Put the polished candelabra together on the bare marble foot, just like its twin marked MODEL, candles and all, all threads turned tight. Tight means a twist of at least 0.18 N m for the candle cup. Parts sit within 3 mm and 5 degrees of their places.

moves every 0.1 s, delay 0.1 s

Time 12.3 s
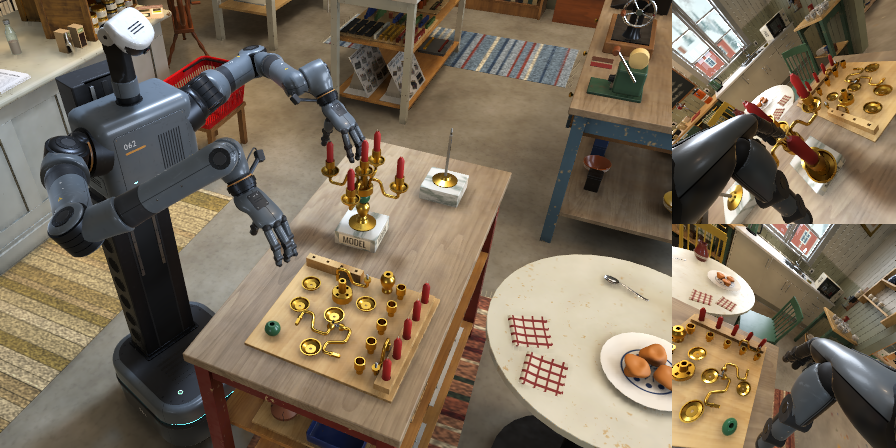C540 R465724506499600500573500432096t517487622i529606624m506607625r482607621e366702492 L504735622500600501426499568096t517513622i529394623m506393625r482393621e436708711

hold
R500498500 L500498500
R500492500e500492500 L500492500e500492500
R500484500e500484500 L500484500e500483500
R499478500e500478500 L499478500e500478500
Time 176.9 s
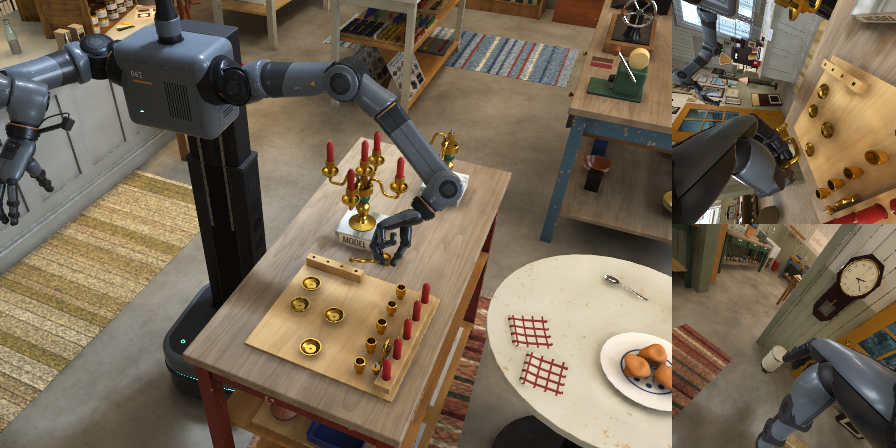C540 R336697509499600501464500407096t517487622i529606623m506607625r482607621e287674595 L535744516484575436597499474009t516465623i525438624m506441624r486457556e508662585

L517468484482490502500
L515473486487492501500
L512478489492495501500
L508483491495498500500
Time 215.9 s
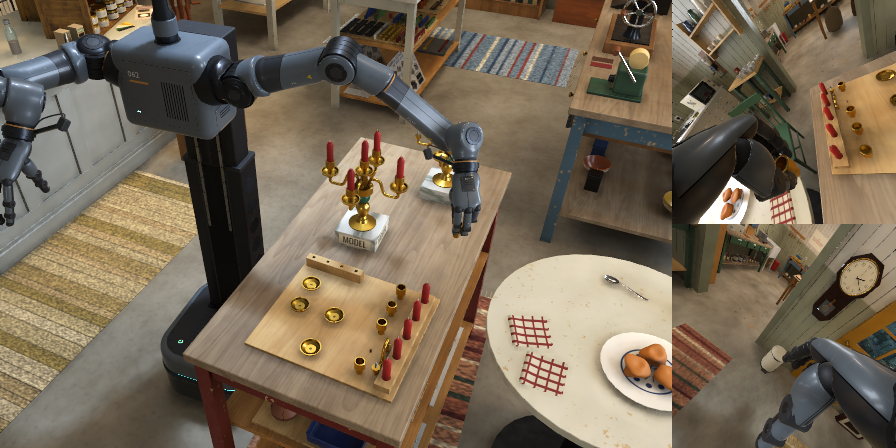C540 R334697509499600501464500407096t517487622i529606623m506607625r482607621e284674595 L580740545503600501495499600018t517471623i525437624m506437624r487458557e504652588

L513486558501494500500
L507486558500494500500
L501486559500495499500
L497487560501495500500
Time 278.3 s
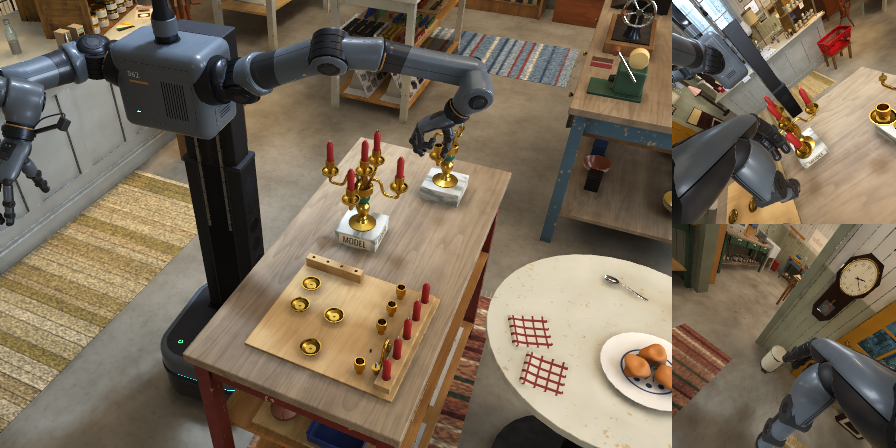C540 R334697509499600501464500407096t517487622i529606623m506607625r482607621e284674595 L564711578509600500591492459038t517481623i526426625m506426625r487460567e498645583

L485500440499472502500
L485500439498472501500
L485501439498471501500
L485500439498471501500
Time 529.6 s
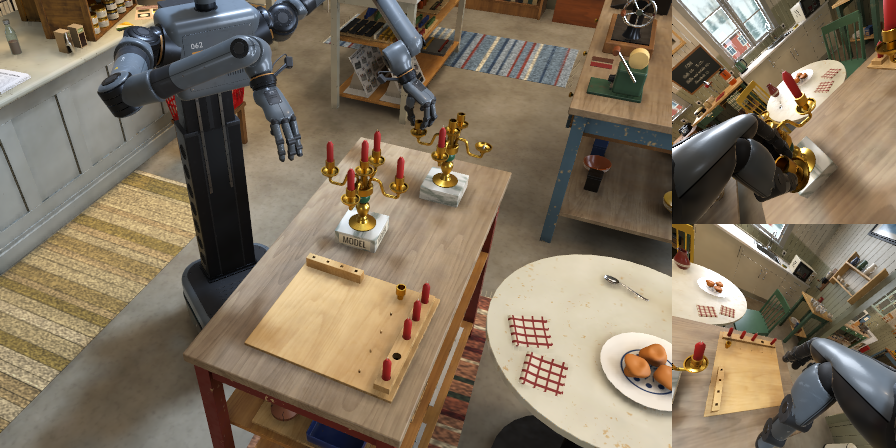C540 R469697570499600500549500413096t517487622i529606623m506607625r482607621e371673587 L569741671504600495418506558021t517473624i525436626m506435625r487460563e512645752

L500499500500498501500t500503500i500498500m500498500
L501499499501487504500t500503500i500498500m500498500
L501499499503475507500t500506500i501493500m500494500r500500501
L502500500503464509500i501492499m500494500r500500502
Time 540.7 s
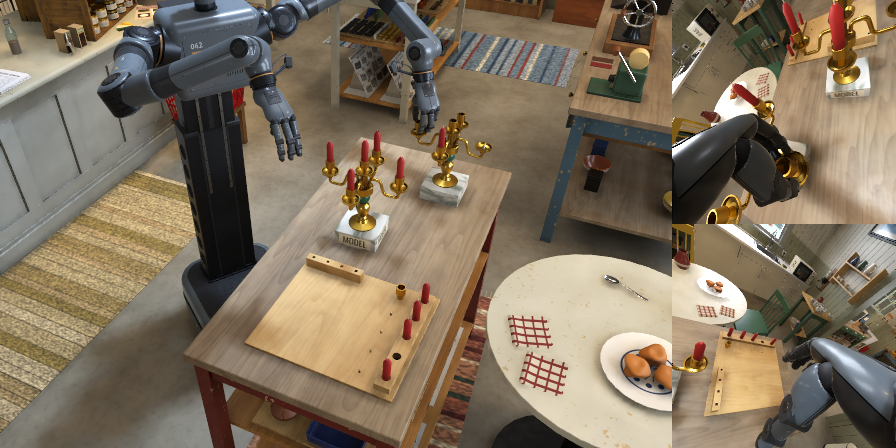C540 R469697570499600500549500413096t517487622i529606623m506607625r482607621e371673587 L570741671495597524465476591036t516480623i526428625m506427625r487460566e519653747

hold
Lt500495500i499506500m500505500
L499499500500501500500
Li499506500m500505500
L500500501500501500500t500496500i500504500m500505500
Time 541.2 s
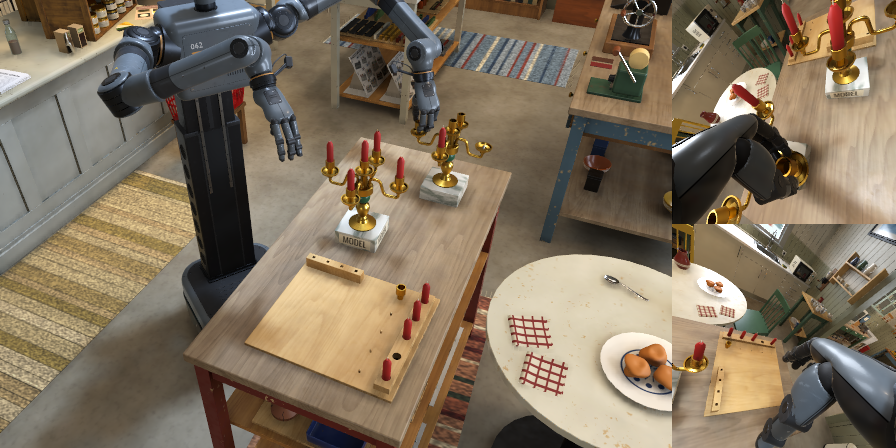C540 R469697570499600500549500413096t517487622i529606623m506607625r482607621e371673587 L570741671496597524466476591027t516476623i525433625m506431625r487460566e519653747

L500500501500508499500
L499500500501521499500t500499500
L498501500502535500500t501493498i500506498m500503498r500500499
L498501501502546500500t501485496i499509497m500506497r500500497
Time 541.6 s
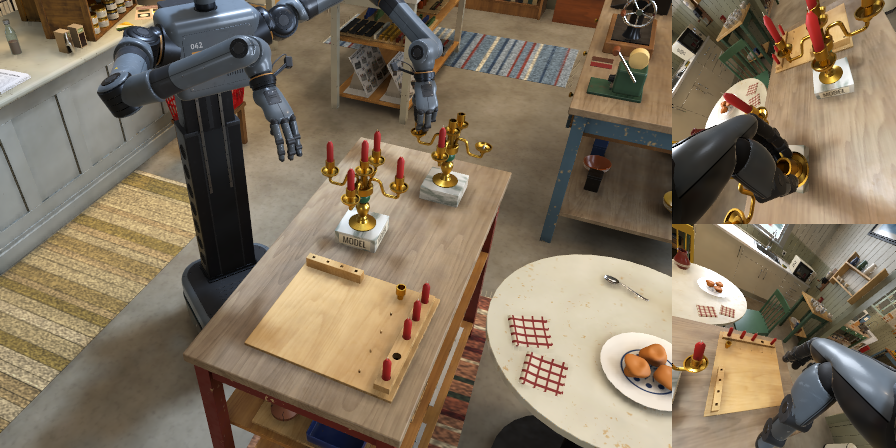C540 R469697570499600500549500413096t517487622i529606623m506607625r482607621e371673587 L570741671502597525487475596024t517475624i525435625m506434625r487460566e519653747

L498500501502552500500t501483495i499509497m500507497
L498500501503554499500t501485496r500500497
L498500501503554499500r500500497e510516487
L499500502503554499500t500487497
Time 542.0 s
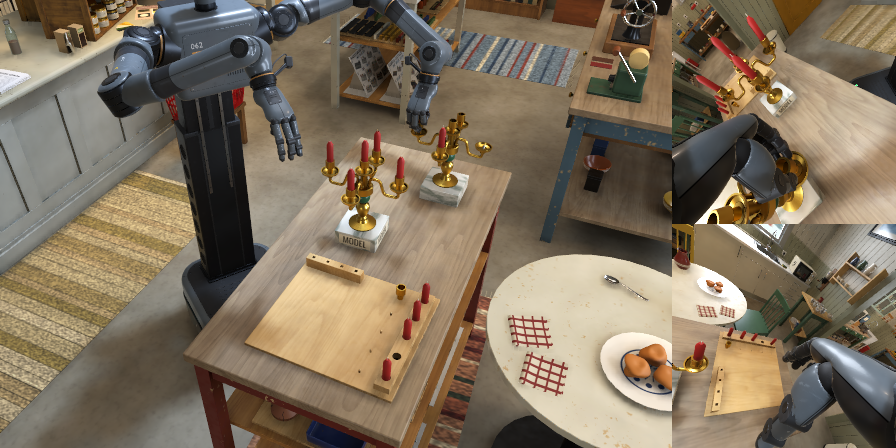C540 R469697570499600500549500413096t517487622i529606623m506607625r482607621e371673587 L569741672522595520557471577020t517472623i525437624m506435624r487460563e523661743

L499500502503554499500r500500497
L500500503503554499500t500488497i499507498r500500497
L501500503503555499500m500506498
L501500502503554499500t500489497i500506499r500499498
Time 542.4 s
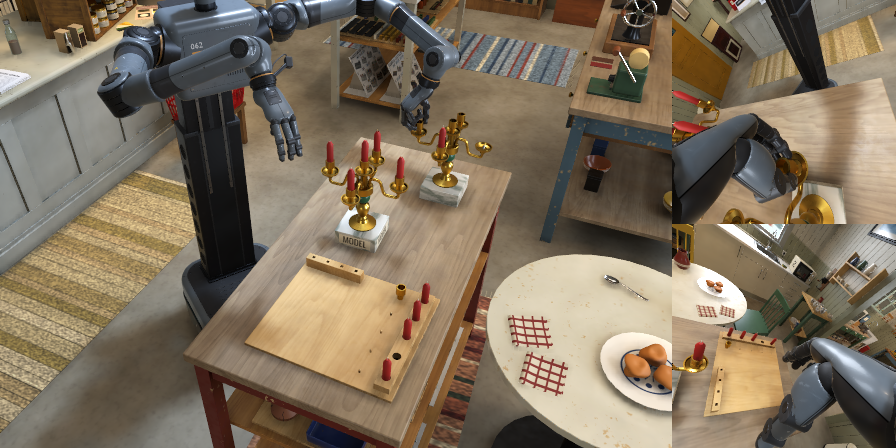C540 R469697570499600500549500413096t517487622i529606623m506607625r482607621e371673587 L569741672533594500594467509020t517473623i525437624m506435624r487460559e527666737

L501500502503554499500r500499498
L502500502503555498500
L502499502503554498500t500490498i500505499m500505499r500499499
L502499501503554498500t500491498m500504499
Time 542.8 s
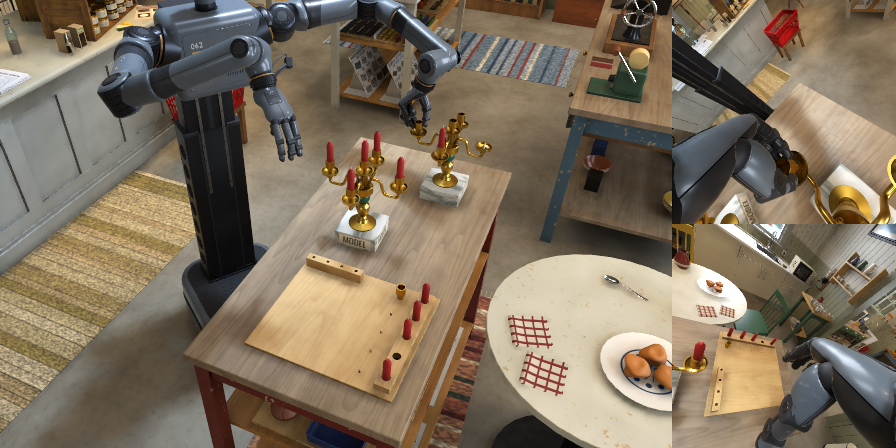C540 R469697570499600500549500413096t517487622i529606623m506607625r482607621e371673587 L569741672526594478569466436021t517473623i525437625m506435624r487459557e528668734

L502499501503554499500i500504499r500498499
L502499500502555499500t500491498m500503499
L502499500502555498500t500492498i500503499
L502499500502554498500m500502499
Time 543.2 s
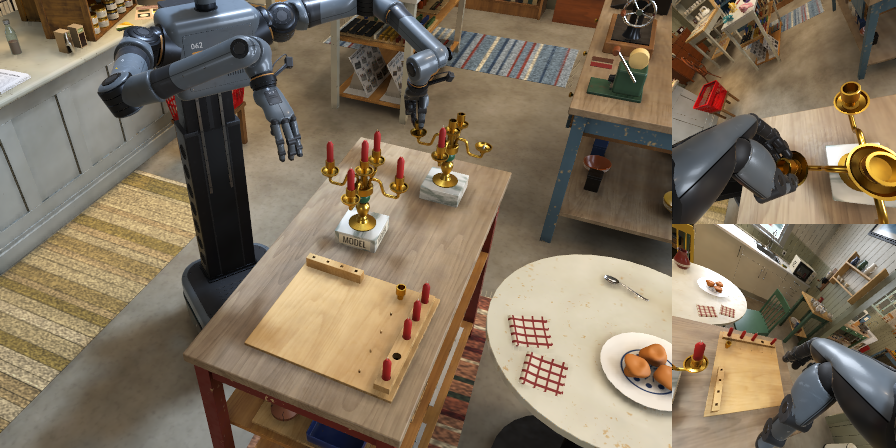C540 R469697570499600500549500413096t517487622i529606623m506607625r482607621e371673587 L570741672505595469499469405021t517474623i525437625m506435624r486457556e527665736

L502499499502554499500t499493498
L501499499502555499500
L501499498502555498500t499492498m500503499
L500499498501554499500t499490498i500505499
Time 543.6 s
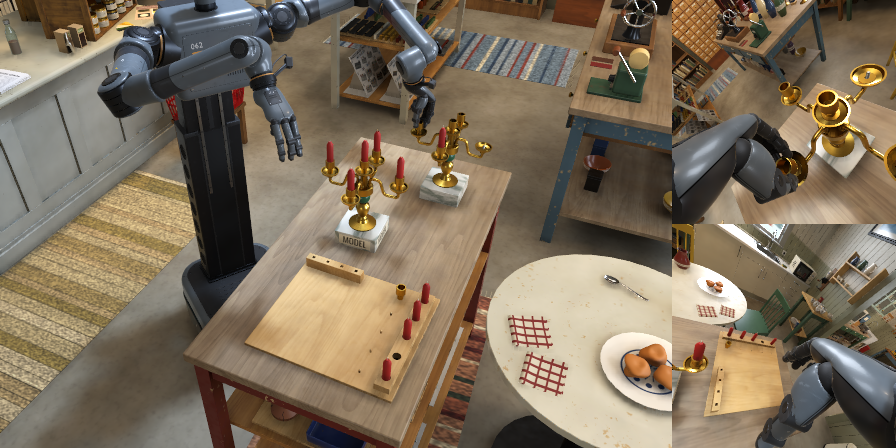C540 R469697570499600500549501413096t517487622i529606623m506607625r482607621e371673587 L570741672484596479428474436022t517474623i525436625m506435624r486457556e524660741

L500500498501554499500t500490498m500504499
L499500498502554499500
L499499498502551499500
L499500498501547500500t500492498
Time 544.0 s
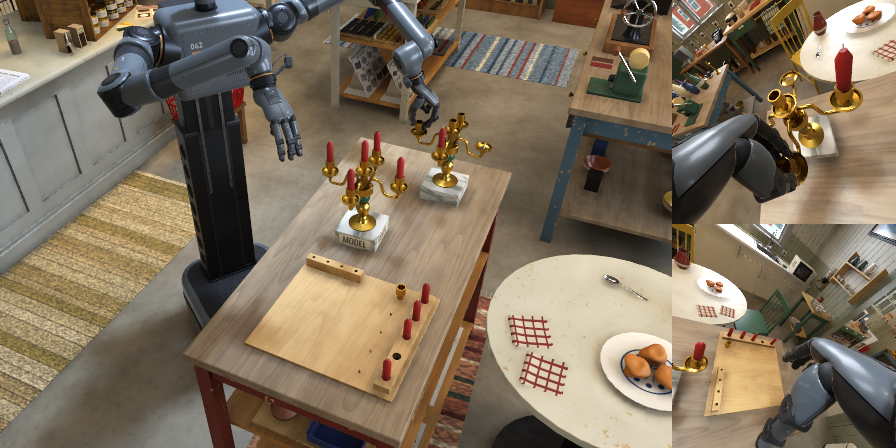C540 R469697570499600500549500413096t517487622i529606623m506607625r482607621e371673587 L570741671477597500403477507021t516473623i525436625m506435625r486457556e520653746

L499500499500542500500
L499500500500536499500t500493498
L499500500500525499500m500503499
L500500500500511500500i500505499
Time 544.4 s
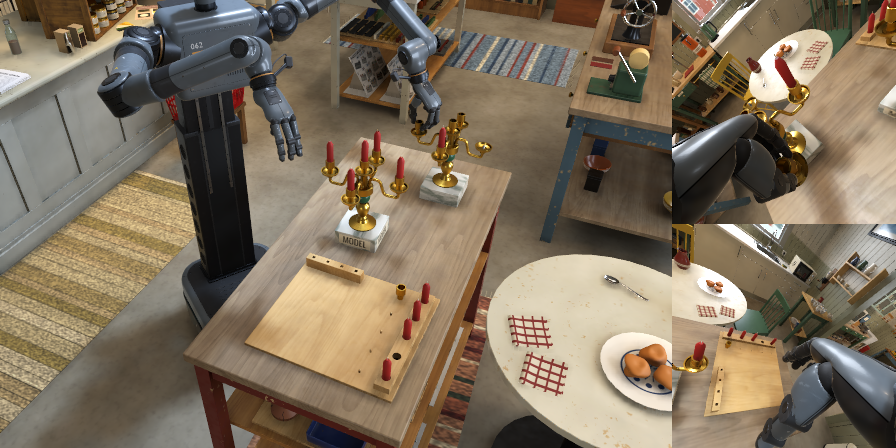C540 R469697570499600500549500413096t517487622i529606623m506607625r482607621e371673587 L570741671483598514422478559021t516473623i525436625m506435625r486457556e518651748

Lt500493499
Li500504499
hold
Lt500496499i500502499m500502499
Lt500500499i500500501m500501500
L500500500500493500500t500501500i500499500m500499500
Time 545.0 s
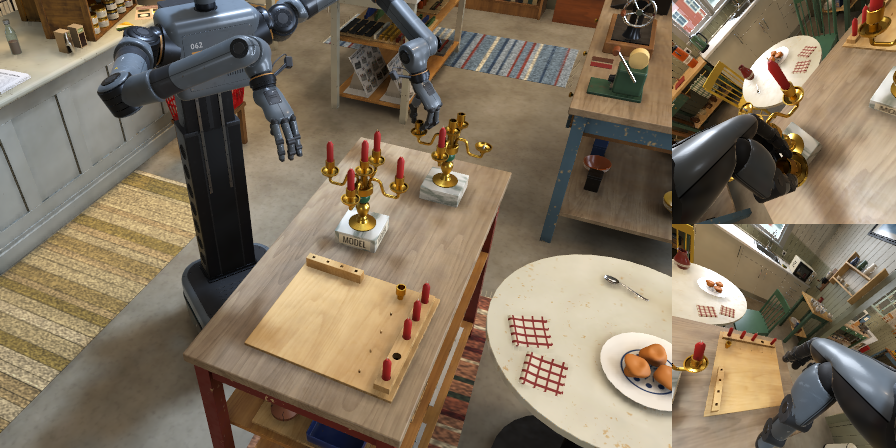C540 R469697570499600500549500413096t517487622i529606623m506607625r482607621e371673587 L570741671484598515425478563022t516474623i525436625m506435624r486457556e518651748

L500500501499481500500t500502500i500498500m500498500
L500500501499470500500t500502500i500498499m500497500
L500500502499462501500t500502500i500497500m500497500
L500500502498455501500t500504500i501491500m500493500r500502504
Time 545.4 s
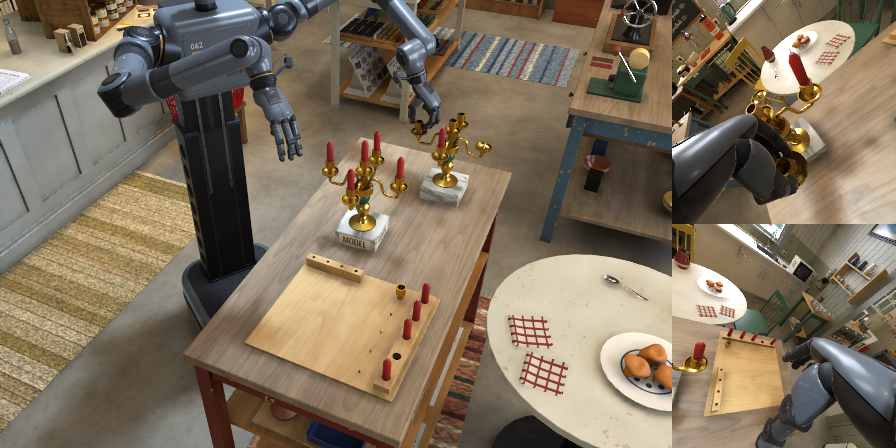C540 R469697570499600500549500413096t517487622i529606623m506607625r482607621e371673587 L570741671479598507409478535027t516476623i525434625m506432625r486457556e518651748

L501499502498450500500t501503500i501493500m500495500r500503506
L501499502498448500500t501502500r500502507
L500500502498447501500i500500499r500501506
L499500502498446501500i500501500r500500504e511514487
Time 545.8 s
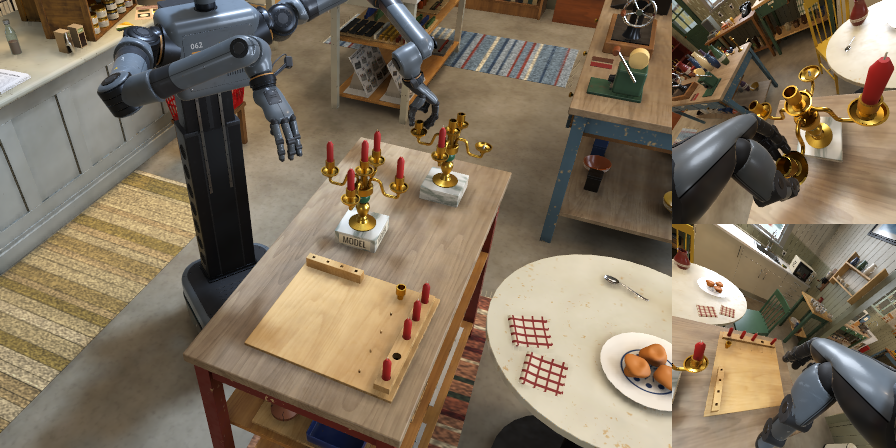C540 R469697570499600500549500413096t517487622i529606623m506607625r482607621e371673587 L570741672479597486410476465036t517479623i526426625m506427625r487460563e521654745

L498500502498446501500r500500503
L498499501498446501500
L497501502499445501500
L497500500498446501500
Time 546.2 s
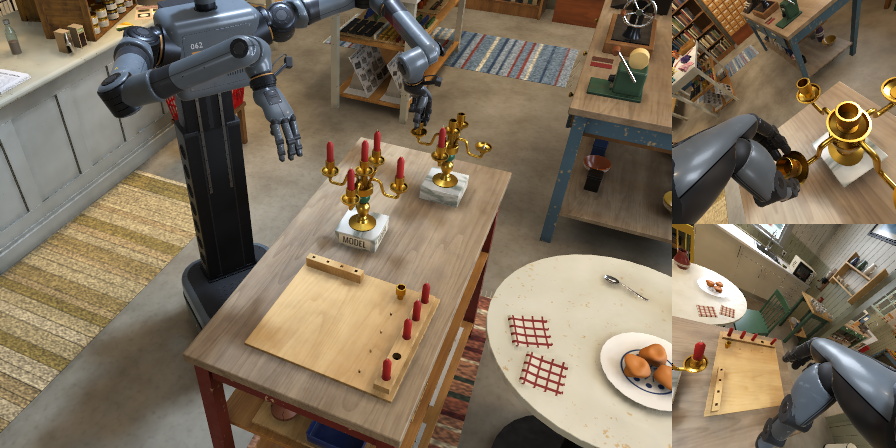C540 R469697570499600500549500413096t517487622i529606623m506607625r482607621e371673587 L570741672496595470465471411036t517480623i526427625m506427625r487460566e525660740

L497500500498446501500
L497500500498446501500
L497500499498446501500
L498500499498446501500
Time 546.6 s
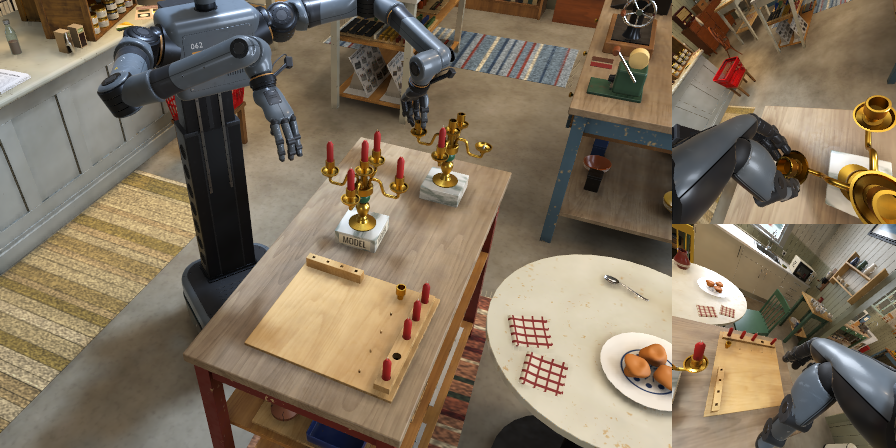C540 R469697570499600500549500413096t517487622i529606623m506607625r482607621e371673587 L569741672518594473542467415036t517480623i526427625m506427625r487460566e528666735

L498500499498446501500
L498501498497446500500
L499500498497447500500
L499499498498447501500
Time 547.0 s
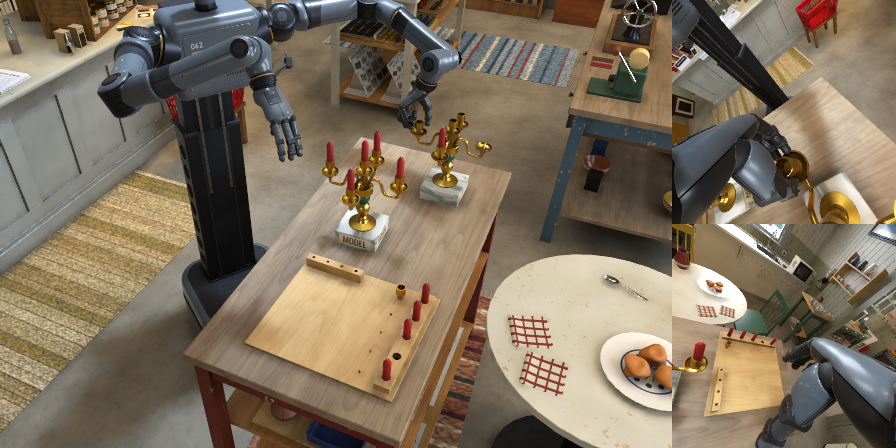C540 R469697570499600500549500413096t517487622i529606623m506607625r482607621e371673587 L569742672532594491591466476036t517480623i526427625m506427625r487460566e528669734

L500499498498446501500
L501500498497446500500
L501500498497446500500
L501500499497446500500
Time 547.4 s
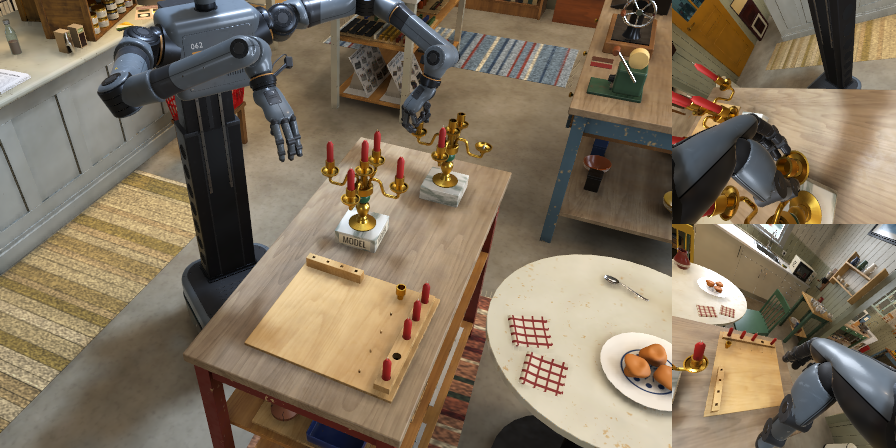C540 R469697570499600500549500413096t517487622i529606623m506607625r482607621e371673587 L569741672529595513580469551036t517480623i526427625m506427625r487460566e526666739

L501500499497446500500
L501499499497447500500
L502499499497447500500
L502500499498451500500
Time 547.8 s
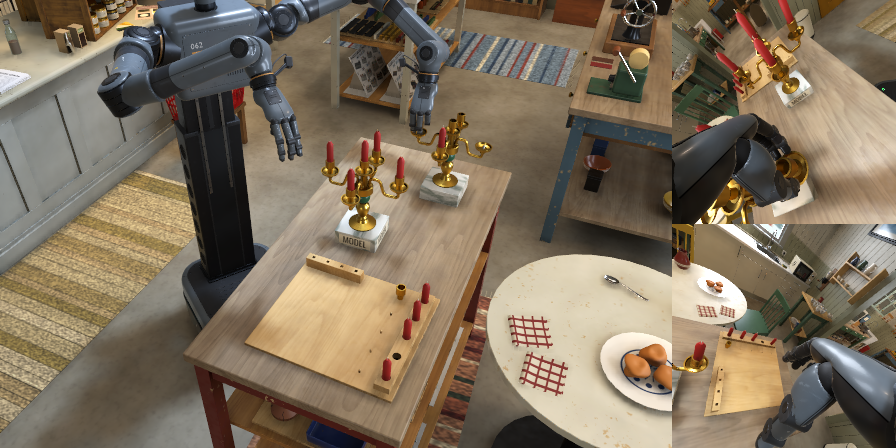C540 R469697570499600500549500413096t517487622i529606623m506607625r482607621e371673587 L570741672510596525517473595036t517480623i526427625m506427625r487460566e522659745

L502500500498458500500
L501499500498472500500
L500499500499488500500
hold
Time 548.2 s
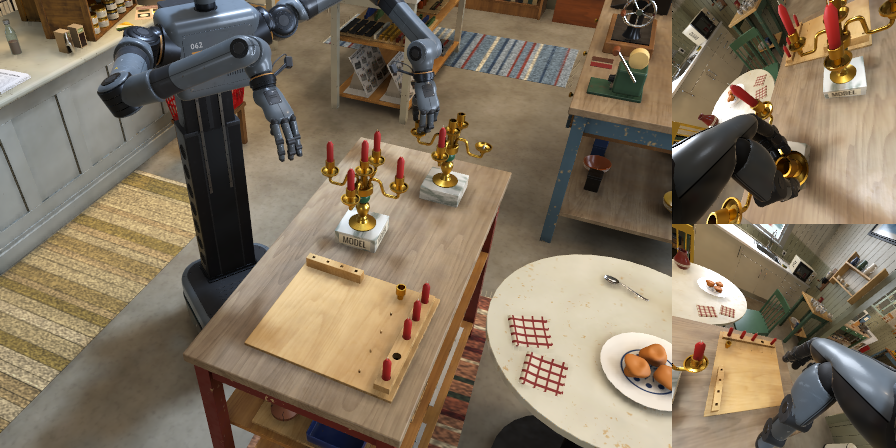C540 R469697570499600500549500413096t517487622i529606623m506607625r482607621e371673587 L570741671496597524467476591036t517480623i526427625m506427625r487460566e519653747

hold
Lt500498500i500504500m500503500
L500500500t500496500i499506500m500505500
Li499506500m500505500
L500500500500503500500t500496501i500505500m500505500
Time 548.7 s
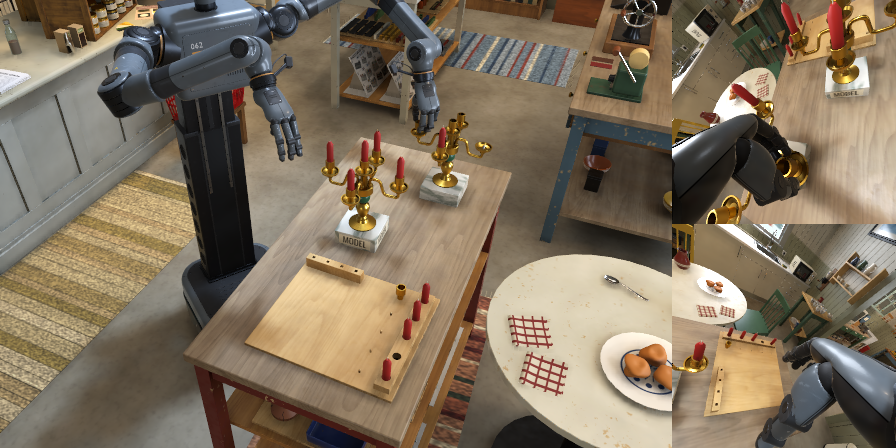C540 R469697570499600500549500413096t517487622i529606623m506607625r482607621e371673587 L570741671496597524466476591030t517477623i525432625m506430625r487460566e519653747

L499500500501515499500m500505500
L498501500501528499500t500496500
L498501500502541500500i500503499m500501499
L498500501502549500500t501489497i499507498m500504498r500500498
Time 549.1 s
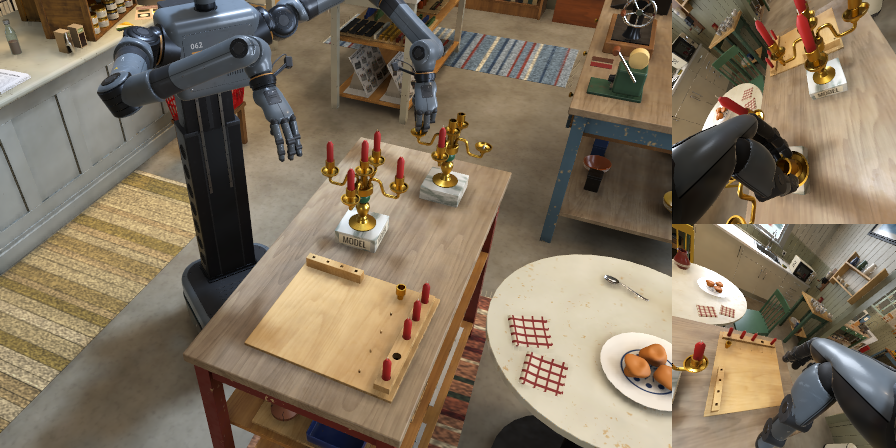C540 R469697570499600500549500413096t517487622i529606623m506607625r482607621e371673587 L570741672505597525494475597023t517474624i525435625m506435625r487460566e520654746

L497500502502553500500t501485495i499509497m500506497r500500497
L498500502503554499500t501487496i499507498m500505498e510516488
L498500502503554499500t500488497i499508498m500506498r500500497
L498500502503554499500r500500497
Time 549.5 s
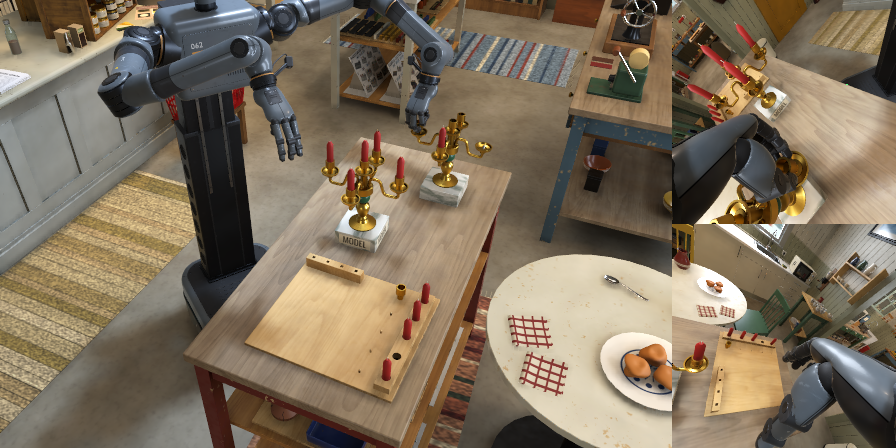C540 R469697570499600500549500413096t517487622i529606623m506607625r482607621e371673587 L569741672525595518565470570021t517473623i525436624m506435624r487460564e524661742

L499500503503554499500
L500500503503555499500t501488497r500500497
L501500503503554499500t501489498i499506499m500505499
L501500503503554499500t501490498m500504499r500499497
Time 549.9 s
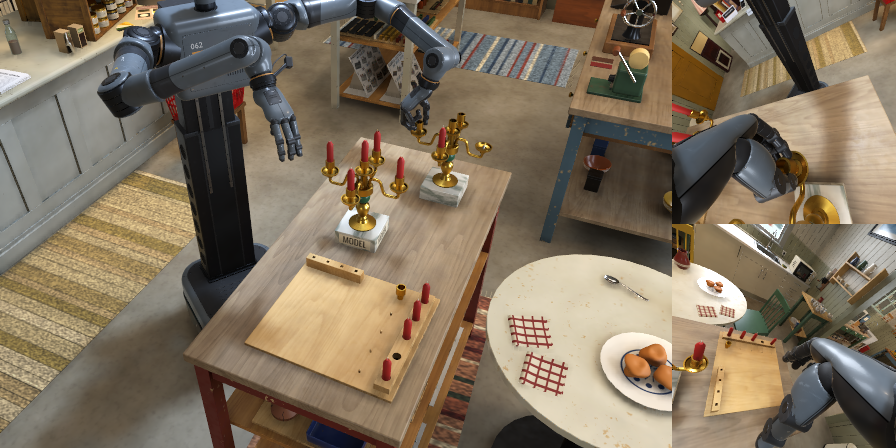C540 R469697570499600500549500413096t517487622i529606623m506607625r482607621e371673587 L569742672533594497594467499021t516473623i525436625m506436624r487459560e527667736

L502499502503554498500
L502500502503554498500t501491498i500505499m500503499r500499498
L502500501503554498500t501493498r500499499
L503500501502554499500t501494499i500504499m500502500
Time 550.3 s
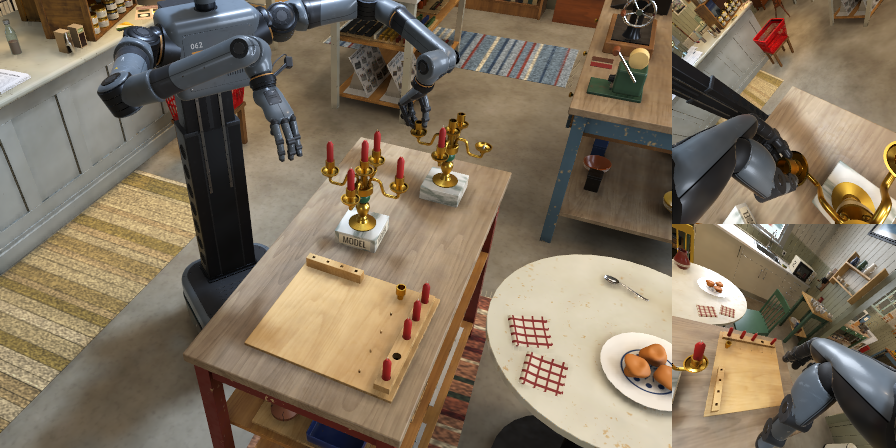C540 R469697570499600500549500413096t517487622i529606623m506607625r482607621e371673587 L569742672524594477562467429021t517474624i525436625m506436624r487458557e528668734

L503499501502554499500
L503499500502554498500t501495499i500503499m500501500r500500501
L503500499502554499500m500501499r500500502
L503500499502555499500t500495499
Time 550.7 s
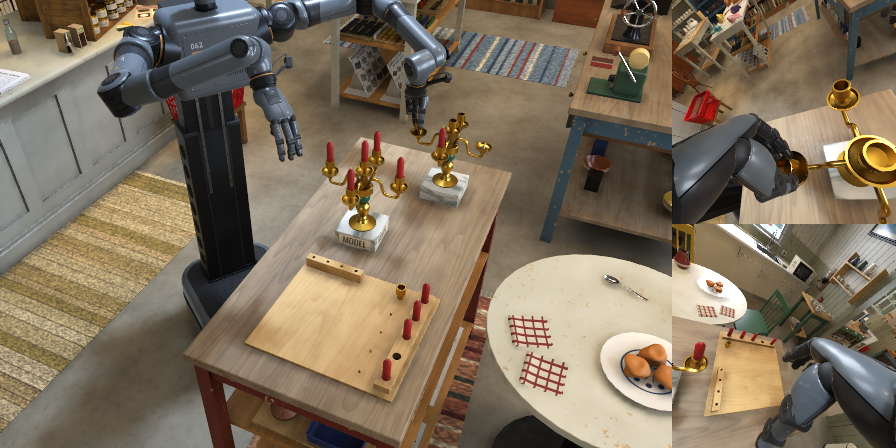C540 R469697570499600500549500413096t517487622i529606623m506607625r482607621e371673587 L570741672503595469489470405022t517474624i525436625m506436625r487458558e527665736

L502500498502554499500r500501502
L501499498502554499500t500493499
L501499498502554499500t500492498i500504499m500502500r500501500
L500500498502554499500r500499499
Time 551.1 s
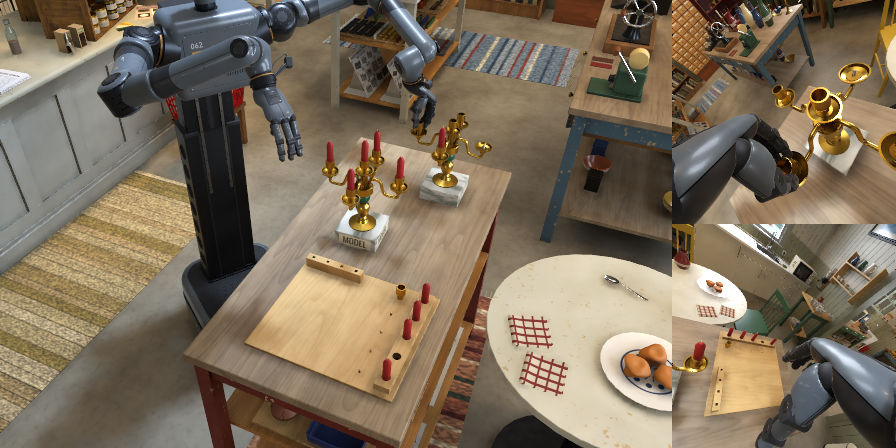C540 R469697570499600500549500413096t517487622i529606623m506607625r482607621e371673587 L570741672483597480421475444022t517474624i525436625m506435624r487459560e524659742

L499500498502553499500r500499498
L499500498502552500500
L499500498502549500500t499494499i500505499m500503499
L499500498501545500500
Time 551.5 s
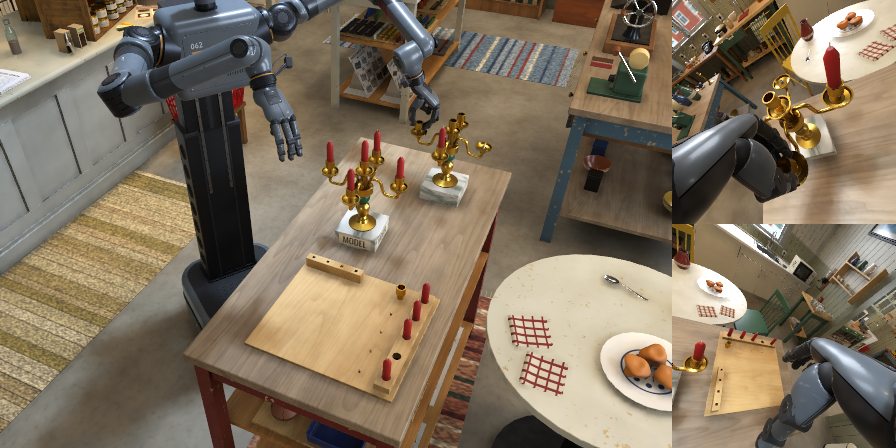C540 R469697570499600500549500413096t517487622i529606623m506607625r482607621e371673587 L570741671478598502404478517021t517473623i525435625m506435625r487458558e519653746

L499500499501538500500
L499500500501530500500
L499500500500517500500m500502499
Lt501495499i500503499
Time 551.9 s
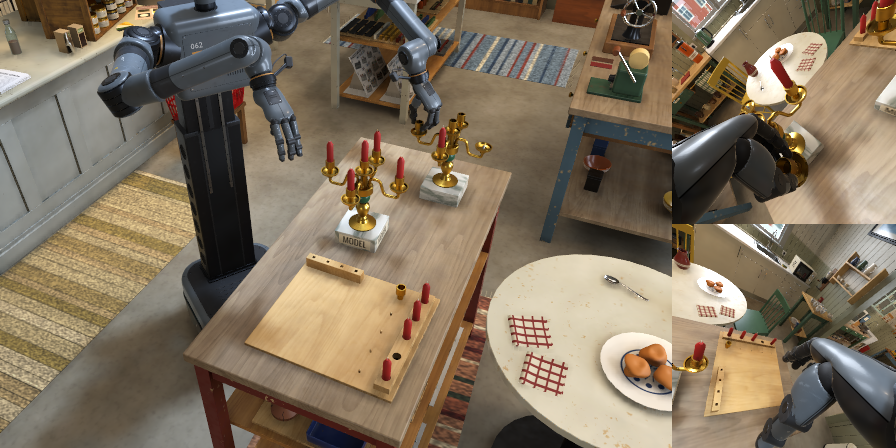C540 R469697570499600500549500413096t517487622i529606623m506607625r482607621e371673587 L570741671484598515424479562022t516474624i525436625m506435624r487458558e518651748

Lt501496499m500501499r500500501
L499500500500500501500m500501500r500501502
Lt500496499
Lt500495499i500504499m500502500
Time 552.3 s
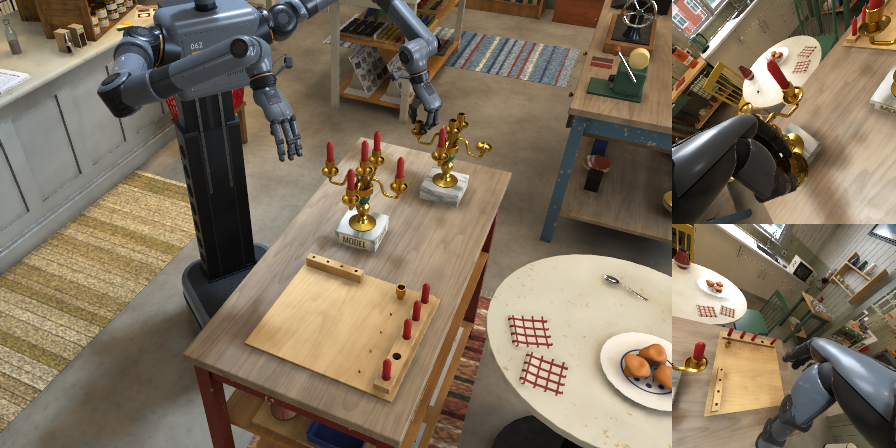C540 R469697570499600500549500413096t517487622i529606623m506607625r482607621e371673587 L570741671484598515426478563022t517474624i525436625m506435624r487458559e518651748

Lt500494499
hold
Lm500502499r500499499
L499500501t500495499
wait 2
Lt500496499i500503499
L499500501500497500500t500499500i500501500m500501500
L499500501500487500500t500501500i500499500m500499500
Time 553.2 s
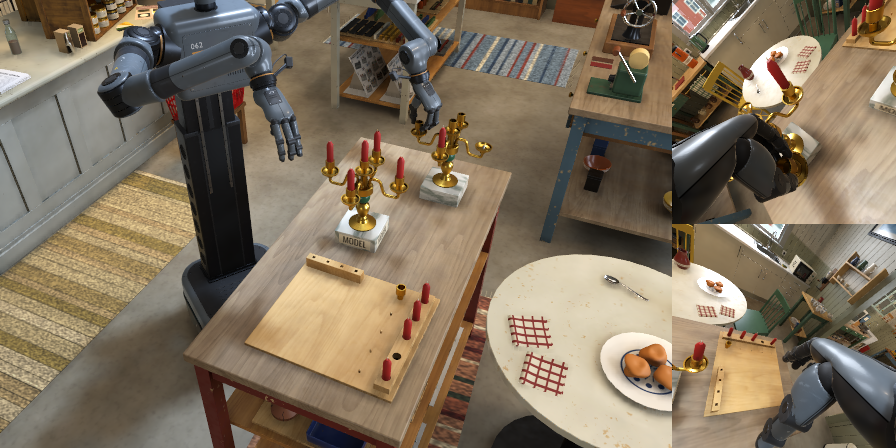C540 R469697570499600500549500413096t517487622i529606623m506607625r482607621e371673587 L570741671484598515426478563022t517474624i525436625m506435624r487458559e518651748

L500500501499476500500t500502500i500499500
L500500502499466501500t500502500i500498500m500498500
L500499502498459501500t500503500i500497500m500498500
L501500503498453501500t500505500i501493500m500494500r500501501
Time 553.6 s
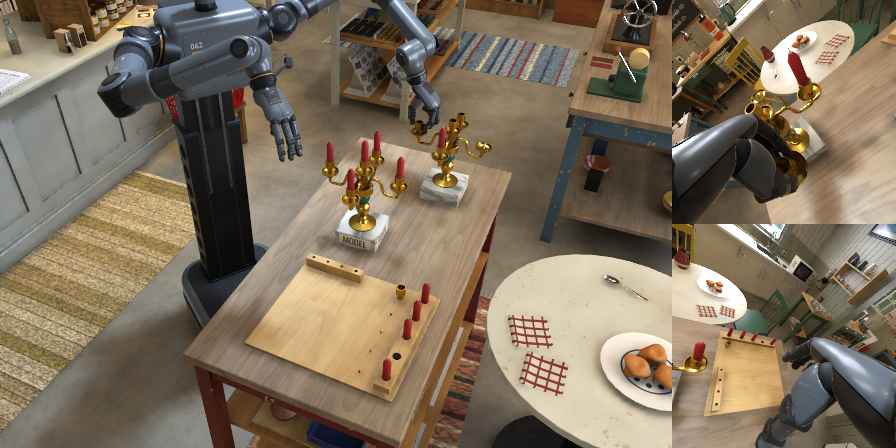C540 R469697570499600500549500413096t517487622i529606623m506607625r482607621e371673587 L570741671479598507409478536026t517475624i525434625m506433625r487458559e518651747

L500500503498449500500t500504500i501493500m500495500r500501504
L500499502498447500500t500502500i500495500m500496500r500501505
L500499502498446501500i500499500r500501505
L499500501498446501500r500501504e512515485
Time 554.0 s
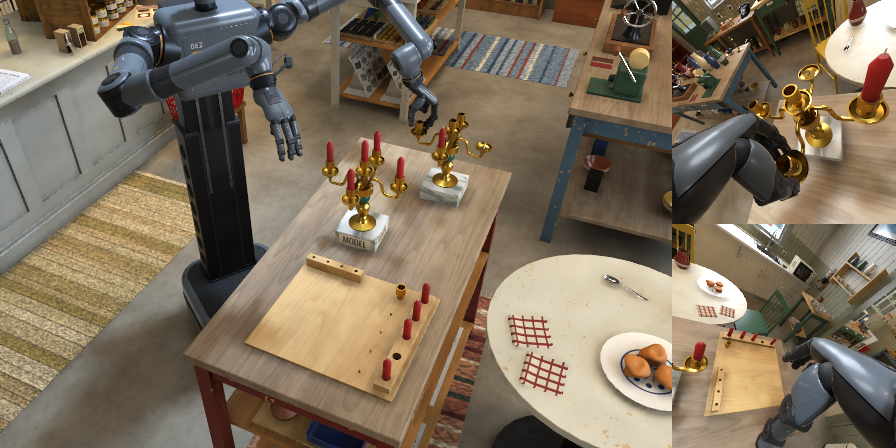C540 R469697570499600500549500413096t517487622i529606623m506607625r482607621e371673587 L570741672480597486409476465036t516479624i526426625m506427625r487459562e521655745

L498500501498446501500
L498499500498446501500r500500502
L497501501498446501500
L497500500498447501500
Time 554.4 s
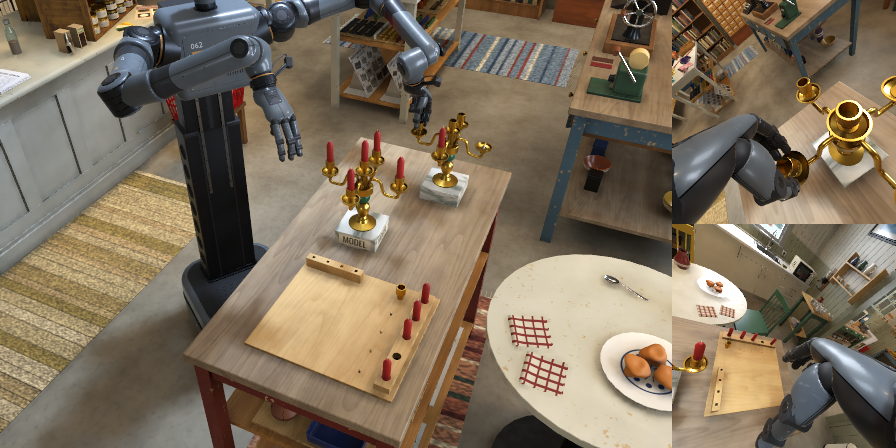C540 R469697570499600500549500413096t517487622i529606623m506607625r482607621e371673587 L570742672496595471464471411036t516479624i526427625m506427625r487460566e525661739

L497500500498447501500
L497500500498446501500
L498500500498447501500
L498500499498452501500
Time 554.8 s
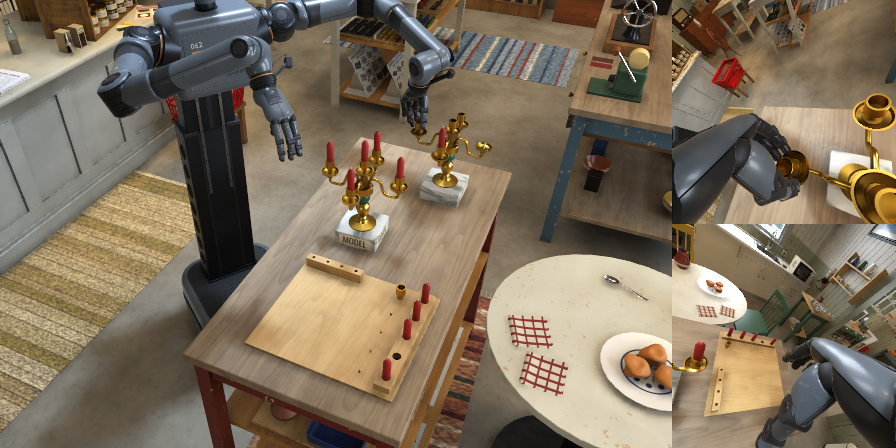C540 R469697570499600500549500413096t517487622i529606623m506607625r482607621e371673587 L569742672518594472541467415036t516479624i526427625m506427625r487460567e528667734

L498500499498460500500
L499500499499477500500
hold
L499500500500499500500
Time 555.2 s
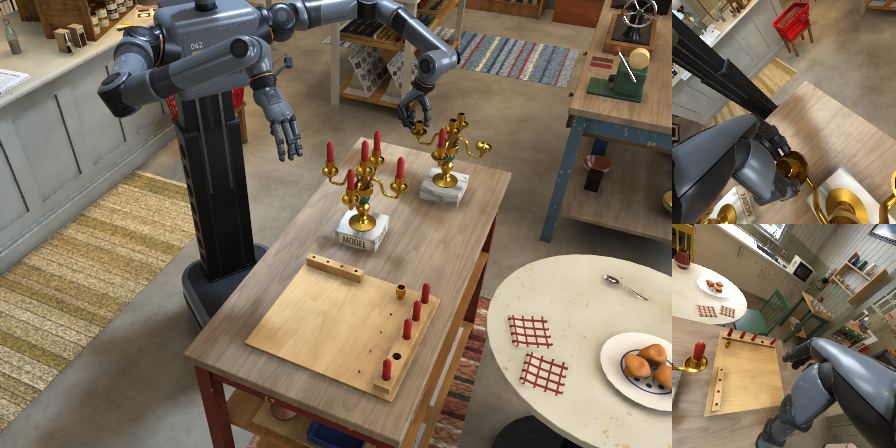C540 R469697570499600500549500413096t517487622i529606623m506607625r482607621e371673587 L569742672530594484581466452036t516479624i526427625m506427625r487460567e528668734

hold
hold
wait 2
L501499500
hold
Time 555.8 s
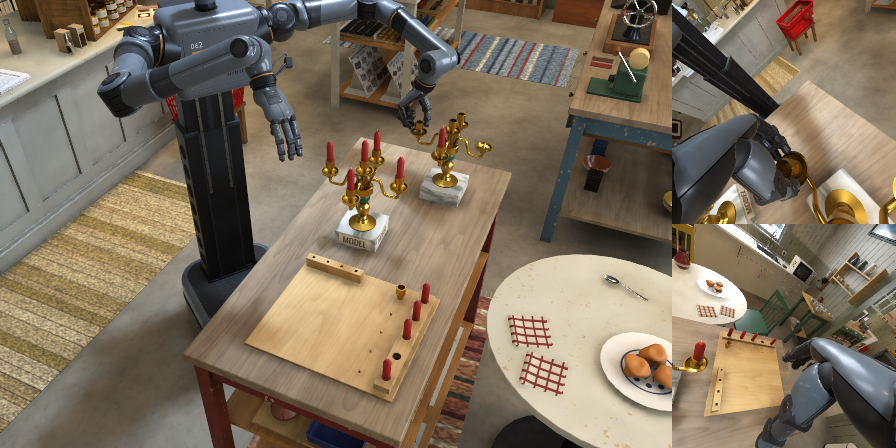C540 R469697570499600500549500413096t517487622i529606623m506607625r482607621e371673587 L569742673530594484581466453036t516479624i526427625m506427625r487460567e528668734

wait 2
Lt500495500i499506500m500505500
L500500500500501500500
Lt500495500i499507500m500505500
L500500500500503500500t500495500i500505500m500505500
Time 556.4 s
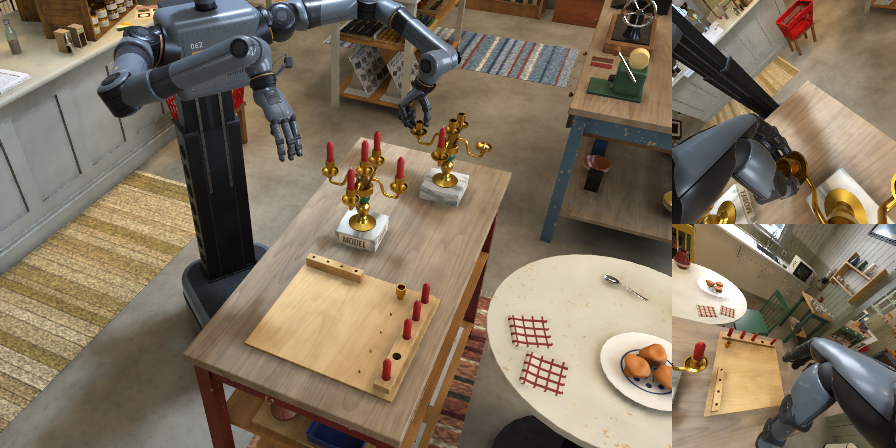C540 R469697570499600500549500413096t517487622i529606623m506607625r482607621e371673587 L569742672530594484581466452029t517476624i526431625m506430625r487460567e528669734

L500500501500517500500t500498500i500502500m500502500
L501500501501533500500t501495499i500503499m500502499r500500499
L502500501502544499500t501489497i500506498m500503498r500500497
L501500501502551499500t501487496i499507497m500505497
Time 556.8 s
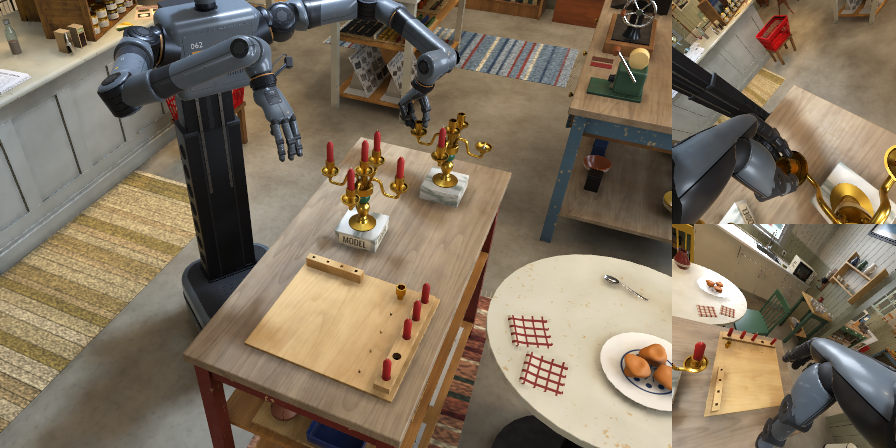C540 R469697570499600500549500413096t517487622i529606623m506607625r482607621e371673587 L570742673525594477566466433023t517474624i525434625m506434625r487460567e528668734

L501499501503553499500i500506498m500505498r500500497
L501499500503554499500t499488497i499507499m500506499r500500497
L501499500502554499500t499486497i499507499m500506499r500500497
L501499500502554499500t499486496m500507498r500500497
